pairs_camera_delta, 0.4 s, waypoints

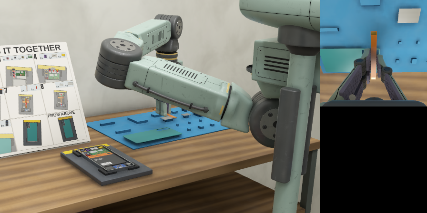R 14 7 1532, -3 96 27, 81 -13 57, 10. Base. Camera 477, 3 -97 -26

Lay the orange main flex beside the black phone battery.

position x=-65 y=+33 z=-130 rotation rx=-0.7 ry=+0.5 rz=+0.0 grip=-2 | base forward=+0 left=+0 turn_left=+0.0
